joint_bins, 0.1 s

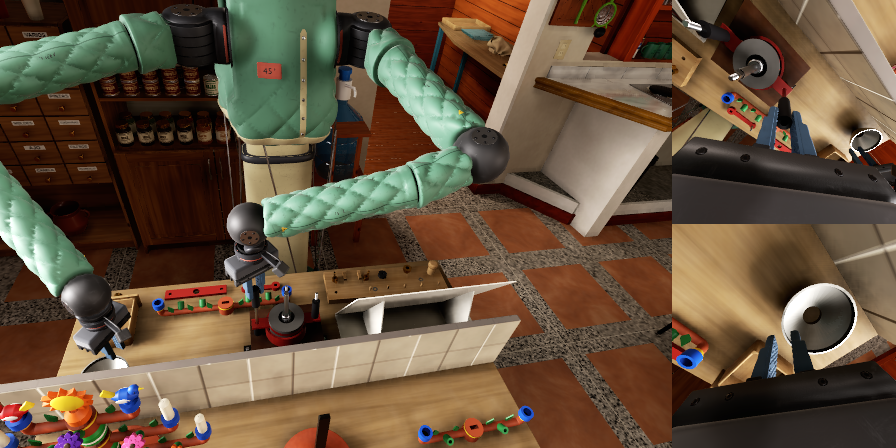R joints 83 66 -122 105 -106 54 -15, 635 -473 86, 0 0 -100, 86 -50 0, 20. L joints 83 16 -104 105 79 -76 -59, 631 -131 247, 0 0 -100, 50 -87 0, 18. Torso joints 887. Base. Camera 1236 -127 975, -73 21 -65, 21 97 9

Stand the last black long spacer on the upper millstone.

128 128 128 128 128 128 128 46 128 128 128 128 128 128 128 21 128 128 128 128
